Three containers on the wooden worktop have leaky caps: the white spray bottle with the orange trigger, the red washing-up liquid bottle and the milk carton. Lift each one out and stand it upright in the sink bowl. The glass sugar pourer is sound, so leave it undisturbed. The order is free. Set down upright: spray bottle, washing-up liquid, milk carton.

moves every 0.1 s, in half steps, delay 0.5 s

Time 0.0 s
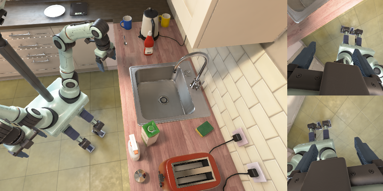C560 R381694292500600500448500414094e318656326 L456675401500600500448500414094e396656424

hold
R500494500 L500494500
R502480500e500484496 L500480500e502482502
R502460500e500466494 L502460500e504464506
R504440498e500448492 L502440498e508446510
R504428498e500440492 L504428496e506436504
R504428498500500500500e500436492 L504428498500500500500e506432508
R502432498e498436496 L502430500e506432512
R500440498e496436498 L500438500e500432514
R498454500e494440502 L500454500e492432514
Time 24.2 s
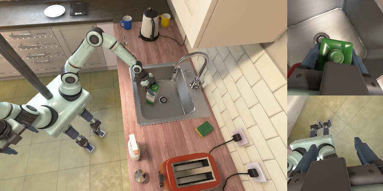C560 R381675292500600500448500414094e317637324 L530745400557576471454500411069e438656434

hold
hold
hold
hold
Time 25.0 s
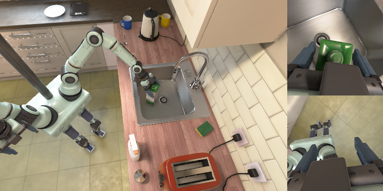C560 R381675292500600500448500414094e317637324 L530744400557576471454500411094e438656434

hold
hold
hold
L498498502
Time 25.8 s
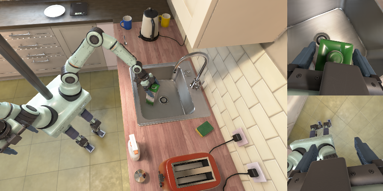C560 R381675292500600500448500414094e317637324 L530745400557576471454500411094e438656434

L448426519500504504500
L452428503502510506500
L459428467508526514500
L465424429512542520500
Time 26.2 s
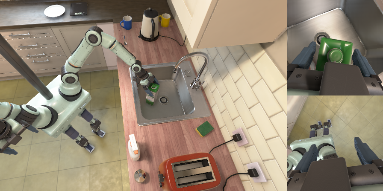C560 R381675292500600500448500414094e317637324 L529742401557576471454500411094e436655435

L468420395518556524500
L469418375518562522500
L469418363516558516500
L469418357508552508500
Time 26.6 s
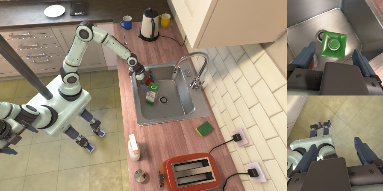C560 R381675292500600500448500414094e317637324 L521731403555577470452500412094e426648435

L467418353500544500500
L465418351492540494500
L463420349484534492500
L461420349480530490500
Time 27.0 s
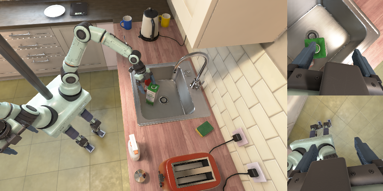C560 R381675292500600500448500414094e317637324 L516719388537586464429500429094e426646432

L459420349478524490500
L457420351480522490500
L455418353480518490500
L453418353482518492500
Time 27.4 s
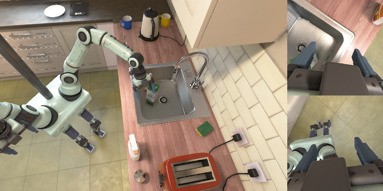C560 R381675292500600500448500414094e317637324 L511706365526586456414500449094e430648427

L451420357484516494500
L451422363486514496500
L455430377488512496500
L460440393e521516438
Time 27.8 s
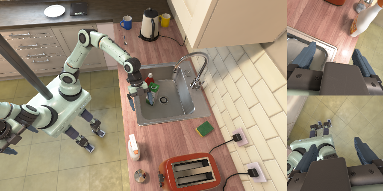C560 R381675292500600500448500414094e317637324 L505694342524579444408500461094e432649423

L468454419494506498500
L477466440496504498500
L487478464
hold
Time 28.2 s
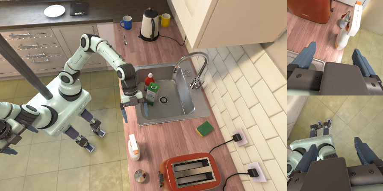C560 R381675292500600500448500414094e317637324 L497682320521574436405500469094e436650414

hold
hold
L500500500
hold
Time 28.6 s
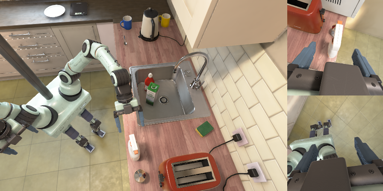C560 R381675292500600500448500414094e317637324 L492674307519571433404500472094e439652406

L500504496498500500460
L504512488498500500460
L508524478500500500475
L511538466
L513546456
L515552448
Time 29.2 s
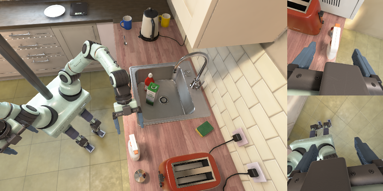C560 R381675292500600500448500414094e317637324 L492673305519571432404500473094e439653404

L515552450
L513548454
L509540462
L507530470
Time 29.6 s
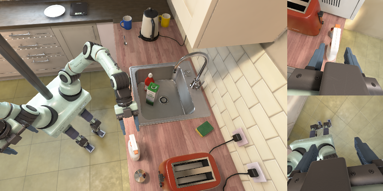C560 R381675292500600500448500414094e317637324 L493676303519571432404500473051e440654402

L506520480
hold
hold
hold
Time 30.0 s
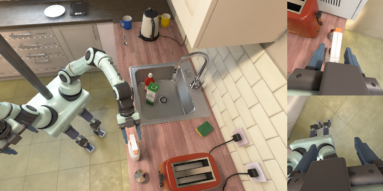C560 R381675292500600500448500414094e317637324 L495684295519571432404500473051e443658396

hold
L500500500500500500475
hold
hold
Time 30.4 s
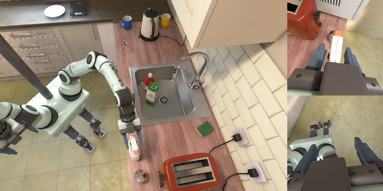C560 R381675292500600500448500414094e317637324 L496688291519571432404500473051e445661393

hold
hold
hold
L500490500
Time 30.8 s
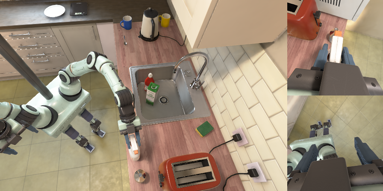C560 R381675292500600500448500414094e317637324 L496688291519571432404500473028e445661393

L500476500
L500460500
L500442500498500500500
L498442502
L498448502
L498464502
hold
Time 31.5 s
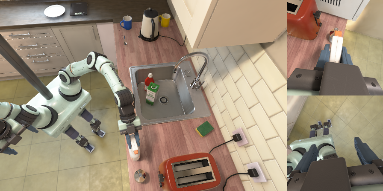C560 R381675292500600500448500414094e317637324 L496688291519571433404500473028e445661392

hold
hold
hold
hold
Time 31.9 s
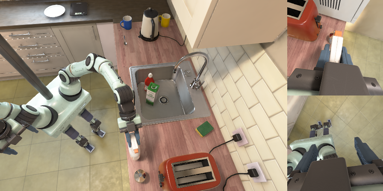C560 R381675292500600500448500414094e317637324 L496680291519571432404500473028e444661389

L506494516500498500500
L513494532500494500500
L527492559500490500500
L538490583500484498500
L546490607500480498500
L553492623500476500500
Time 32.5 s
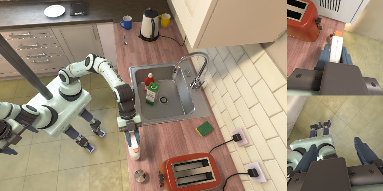C560 R381675292500600500448500414094e317637324 L496678291519571432404500473028e443661388

L555494633500474500500
L557494637500472500500
L557494639500470500500
L557494639500468500500
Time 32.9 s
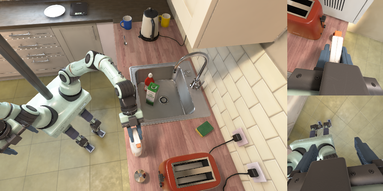C560 R381675292500600500448500414094e317637324 L499678297522571433405500469028e443659394

L555498639502468500500
L555500639502468500500
L555504639502468500500
L555508637500468500500
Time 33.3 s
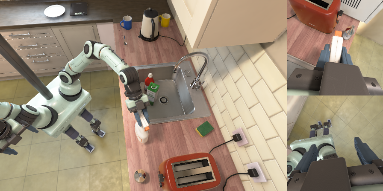C560 R381675292500600500448500414094e317637324 L508677317531571436410500456028e440653407

L553520631500468500500
L548534617500472500500
L542558597502476500500e491502530
L533582571502482500500
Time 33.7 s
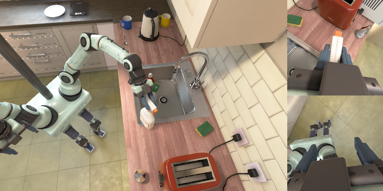C560 R381675292500600500448500414094e317637324 L517677338541571442419500442028e435649417

L523606548502488500500
L515622528500492500500
L508632516
L504638508
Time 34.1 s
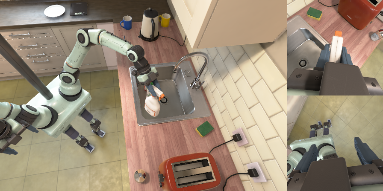C560 R381675292500600500448500414094e317637324 L526680358550571450430500429028e430647423

L502632506
L498622504
L498604504
L496584502
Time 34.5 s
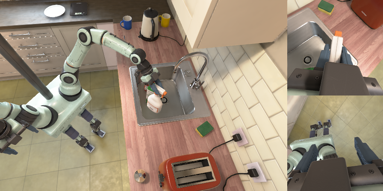C560 R381675292500600500448500414094e317637324 L530695368554571455436500423029e431649427

L498562500
L496542500
L498522500
hold
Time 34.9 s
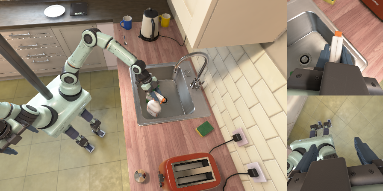C560 R381675292500600500448500414094e317637324 L531717369555570455436500423029e436652428

hold
hold
L498500502
L498504502
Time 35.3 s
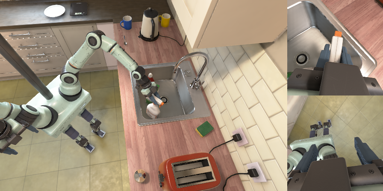C560 R381675292500600500448500414094e317637324 L531729369555570455436500423028e440656428

L498510502
L498496500
hold
L500496500
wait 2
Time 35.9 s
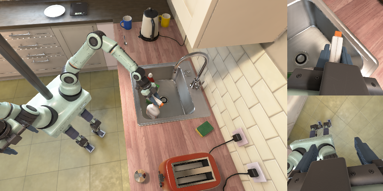C560 R381675292500600500448500414094e317637324 L531730369555570455436500423028e440656429

hold
L500500500500500500523
hold
L500500500500498500500
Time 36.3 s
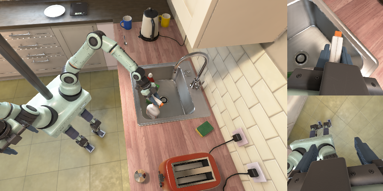C560 R381675292500600500448500414094e317637324 L531730369555571455436500423028e440656428

hold
hold
hold
hold
hold
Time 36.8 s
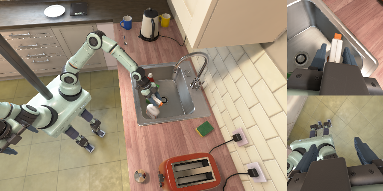C560 R381675292500600500448500414094e317637324 L531730369555570455436500423051e440656428

hold
hold
hold
L492490506
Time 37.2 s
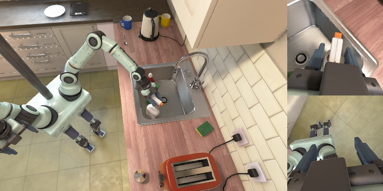C560 R381675292500600500448500414094e317637324 L531730369555571456437500422051e440656428

L484478512
L470460525
L459446533
L453432539
L453422539
L459414535502498502500
L465408527502496504500
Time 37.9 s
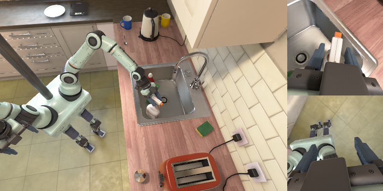C560 R381675292500600500448500414094e317637324 L530729370555571455437500422051e439655429

L476410518502494504500
L486418514502492504500
L494434508502492502500
L500450506502492502500
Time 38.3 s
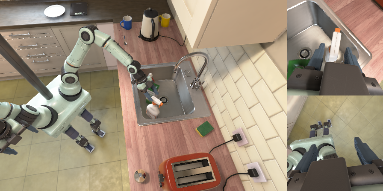C560 R381675292500600500448500414094e317637324 L524720375555571456437500422051e430649432

L502468502
hold
hold
hold
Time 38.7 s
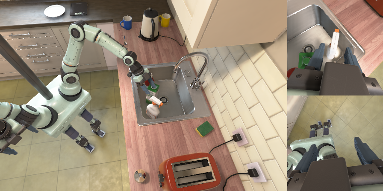C560 R381675292500600500448500414094e317637324 L519706379555572458439500420051e420643430

hold
hold
hold
hold
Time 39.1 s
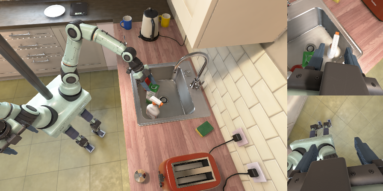C560 R381675292500600500448500414094e317637324 L519700379556573460442500418051e418642428

hold
hold
hold
hold
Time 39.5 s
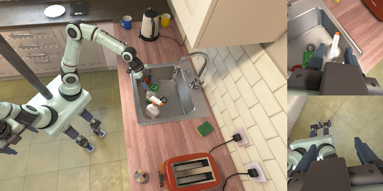C560 R381675292500600500448500414094e317637324 L519699379556573460442500418051e418642428

hold
hold
hold
hold
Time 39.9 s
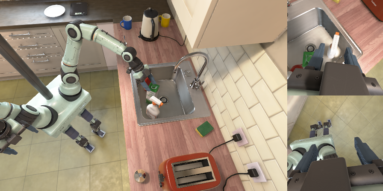C560 R381675292500600500448500414094e317637324 L519699379556573460442500418051e418642428

done
